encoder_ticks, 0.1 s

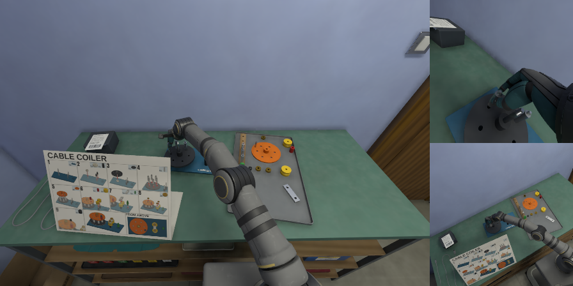R joints -21 68 21 33 -12 39 20, 645 362 96, -8 33 -94, 97 26 1, 4, tips 13 28 105, 13 50 105, 6 38 52. Torso joints 517. Base. Camera 24 158 675, 74 -1 -68, -2 -100 0
1808,2821,2283,2426,1908,2497,2279,4,13,28,105,13,50,105,6,38,52,517,0,0,2048

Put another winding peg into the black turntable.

1809,2818,2280,2442,1906,2481,2280,0,15,39,101,15,40,102,6,38,52,517,0,0,2048
